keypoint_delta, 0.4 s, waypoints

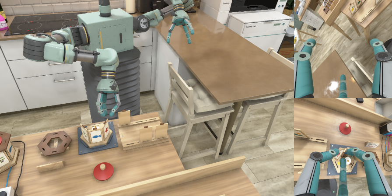R -164 640 687, -3 79 -62, -100 1 7, 23, tips 0 -20 147, 17 10 147, -17 10 146. L 208 470 1111, 14 71 -69, -98 18 -2, 142, tips 0 82 147, 71 -41 147, -71 -41 147. Camera 808, 1 63 78, 100 -2 0

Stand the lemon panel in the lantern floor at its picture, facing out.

R529469474581501548584501495t500500500i500500500m500500500 L500500500500500499500500500
